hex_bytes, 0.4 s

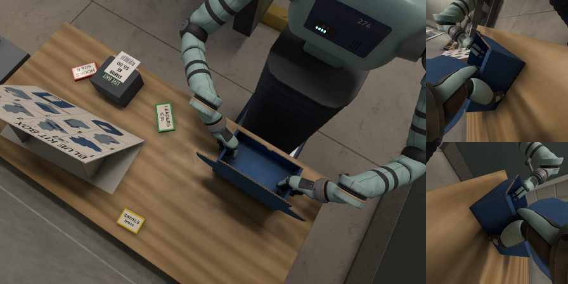R 68 856 235, -15 94 -30, 84 -4 -54, 3, tips 13 33 103, 18 49 104, 3 50 104. L 258 853 110, -21 94 -26, 84 4 -54, 4, tips 12 -37 102, 17 -52 104, 4 -53 104. Base. Camera 1732, 4 95 30, 100 -4 0

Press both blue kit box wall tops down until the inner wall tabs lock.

8077F68027BF4F182DFFF80D8097F180080080080080080081480382684B4EA7CEFFF8047F4800800800800800800800800800800
